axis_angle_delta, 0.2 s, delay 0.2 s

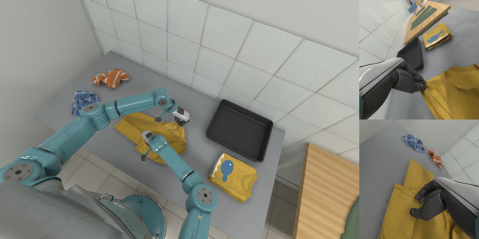R 440 179 814, 0 0 -100, 34 94 0, 27, tips 15 26 124, 21 68 125, 4 68 125. L 606 87 908, 0 0 -100, -50 87 0, 0, tips 12 -41 125, 22 -48 125, 4 -49 125. Base. Camera 249 -99 1692, 42 23 -88, 60 -80 7

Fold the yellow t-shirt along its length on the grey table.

right position: -0.1 0.3 -1.2; rotation: 1.00 0.00 0.00 0.7; gripper: 2.7; thumb: 0.0 0.0 0.0; index: 0.0 0.0 0.0; middle: 0.0 0.0 0.0
left position: 0.0 0.0 0.0; thumb: 0.8 -4.1 -2.2; index: -0.4 2.5 -1.4; middle: 0.1 1.2 -0.7
base: 0.0 0.0 0.0
